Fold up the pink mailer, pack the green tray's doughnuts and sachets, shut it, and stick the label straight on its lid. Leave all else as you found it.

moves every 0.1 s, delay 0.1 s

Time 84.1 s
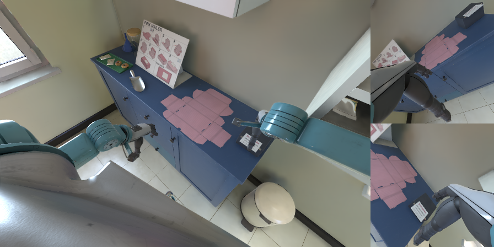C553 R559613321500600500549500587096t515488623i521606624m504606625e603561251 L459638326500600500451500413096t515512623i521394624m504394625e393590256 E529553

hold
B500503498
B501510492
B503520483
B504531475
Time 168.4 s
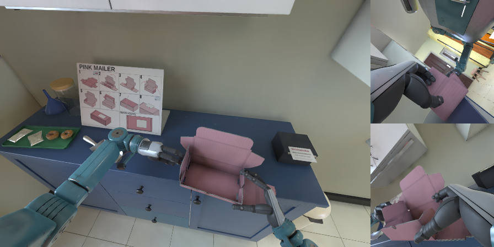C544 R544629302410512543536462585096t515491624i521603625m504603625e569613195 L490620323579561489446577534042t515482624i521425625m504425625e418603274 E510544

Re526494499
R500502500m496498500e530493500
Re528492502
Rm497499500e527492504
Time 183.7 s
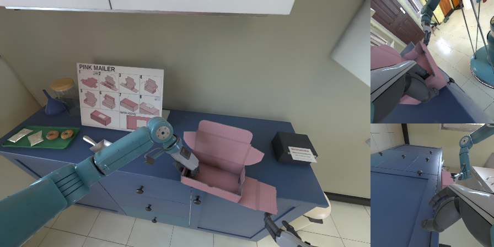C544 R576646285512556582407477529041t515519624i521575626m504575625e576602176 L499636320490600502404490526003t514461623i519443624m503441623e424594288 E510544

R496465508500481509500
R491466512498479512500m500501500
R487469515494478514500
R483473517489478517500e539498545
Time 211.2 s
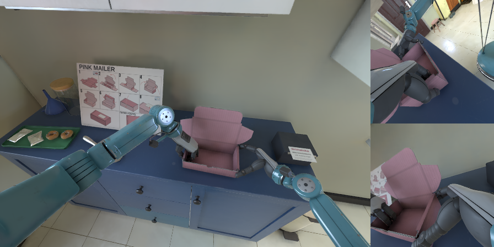C544 R549629332412542521524503597096t515476617i521614620m504609624e596605227 L499636338490600502402490519003t516462623i523445624m506444622e431589295 E510544

Rt500510503i499484505m500497499
Rt501523507i499478506m500493500
Rt501524508m500492501
Rt502526507i500479506m500490503
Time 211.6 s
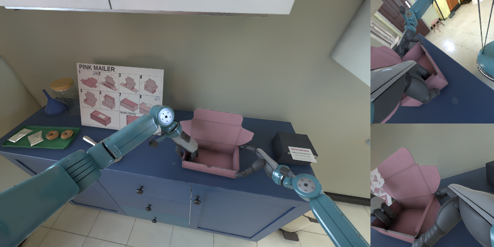C544 R549629331412542520523503597096t515483619i521604623m504605623e596605227 L499636338490600502402490519003t516463623i523445624m506444622e431589295 E510544

Rt501526506i500479506m500487503
Rt501533505i499474504m500484502
hold
Rt501532505
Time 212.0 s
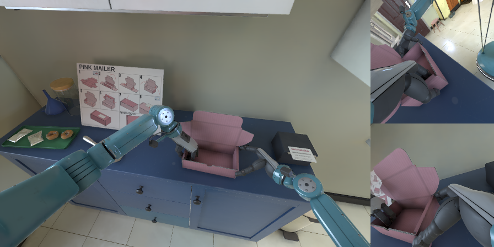C544 R549629332412542520524503597096t515483620i521604624m504604625e596605227 L499636338490600502402490519003t516463623i523445624m506444622e431589295 E510544

Ri500475503
hold
R497502500499500500500
hold
hold
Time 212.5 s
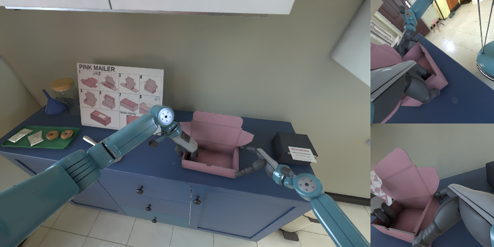C544 R549629331412542520523503597096t515483621i522603624m504604625e596605227 L499636338490600502402490519003t516463623i523445624m506444622e431589295 E510544

L501504500
L501506500
L501509500
L501511499
L501513499t504466481i497519490m499508498
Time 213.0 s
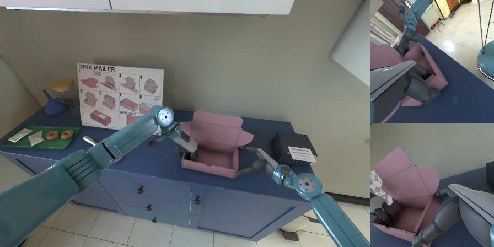C544 R549629331412543519522503597096t515484621i522604624m504604625e596605227 L499636338491600503402490519003t516463623i523446623m506445621e431589295 E510544

L500514500
Rt502529504i498477504
L501514500
Rt502530504i499476504m500484501
